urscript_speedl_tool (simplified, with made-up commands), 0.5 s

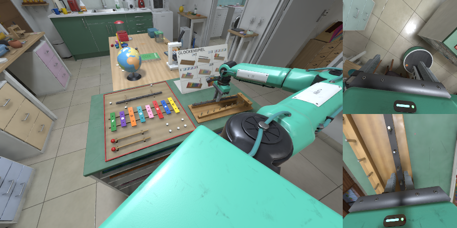R 303 520 605, -1 100 0, -26 0 97, 24. L -590 260 -132, 0 100 0, 69 0 72, 110. Base. Head -46 48. Camera 579, 0 75 67, 100 0 0

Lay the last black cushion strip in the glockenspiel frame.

right: speedl(in_tool([0.130, 0.050, -0.088, 0.00, 0.00, -0.03]), a=5)
right: rq_move(176)
left: speedl(in_tool([0.000, 0.000, 0.000, 0.00, 0.00, 0.00]), a=5)
left: rq_move(0)
set_base([0.000, 0.000, 0.000])
set_head([0.00, 0.00])
